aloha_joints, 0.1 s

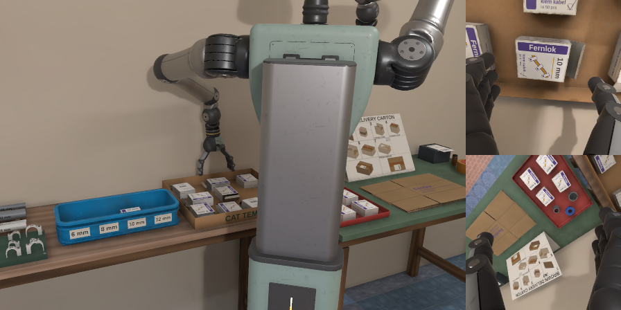R joints 139 23 -127 97 -72 42 66, 535 -161 1293, 0 0 -100, 0 100 0, 126, tips 0 -75 145, 23 74 147, 0 74 147, -23 74 147. L joints 76 51 -103 76 -60 0 59, 556 379 888, 4 -8 -100, -55 83 -9, 116, tips 0 68 145, 23 -66 147, 0 -66 147, -23 -66 147. Torso joints 877. Base. Camera -1098 -35 1488, 93 19 -30, 21 -98 2
[1.319, 0.894, -1.806, 1.325, -1.044, 0.007, 1.025, 0.92, 0.000, 0.068, 0.145, 0.023, -0.066, 0.147, 0.000, -0.066, 0.147, -0.023, -0.066, 0.147, 2.433, 0.406, -2.212, 1.695, -1.248, 0.737, 1.152, 1.00, 0.000, -0.075, 0.145, 0.023, 0.074, 0.147, 0.000, 0.074, 0.147, -0.023, 0.074, 0.147, 0.877, 0.000, 0.000, 0.000]

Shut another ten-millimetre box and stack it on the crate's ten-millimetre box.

[1.310, 0.897, -1.806, 1.329, -1.035, -0.002, 1.029, 0.92, 0.000, 0.068, 0.145, 0.023, -0.065, 0.147, 0.000, -0.066, 0.147, -0.023, -0.066, 0.147, 2.434, 0.406, -2.212, 1.695, -1.248, 0.738, 1.153, 1.00, 0.000, -0.075, 0.145, 0.023, 0.074, 0.147, 0.000, 0.074, 0.147, -0.023, 0.074, 0.147, 0.877, 0.000, 0.000, 0.000]
